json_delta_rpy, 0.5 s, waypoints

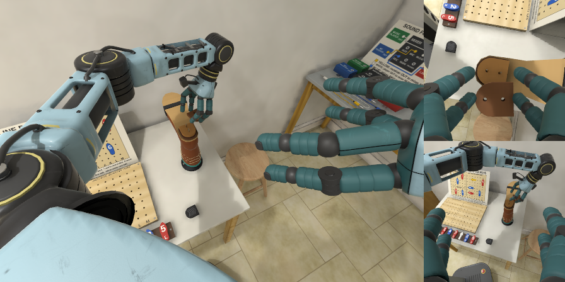R 295 30 1404, 18 84 -51, 97 -23 -4, 112, tips 19 -66 131, 19 66 131, -19 66 131, -19 -66 131. L 480 359 1088, -44 17 -88, 36 93 0, 45, tips 19 30 131, 19 -30 131, -19 -31 131, -19 32 131. Base. Camera 117 41 1563, 51 33 -80, 55 -84 0

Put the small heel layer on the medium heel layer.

{"right": {"position": {"x": -0.3, "y": 0.0, "z": 0.2}, "rotation": {"roll": 0.0, "pitch": -0.1, "yaw": 0.0}}, "left": {"position": {"x": -3.3, "y": -2.2, "z": -3.4}, "rotation": {"roll": 0.0, "pitch": 0.0, "yaw": -10.0}, "thumb": {"thumb_x": 0.0, "thumb_y": 0.1, "thumb_z": 0.0}, "index": {"index_x": 0.0, "index_y": -0.2, "index_z": 0.0}, "middle": {"middle_x": 0.0, "middle_y": 7.3, "middle_z": -1.4}, "ring": {"ring_x": 0.0, "ring_y": -9.0, "ring_z": -1.0}}}
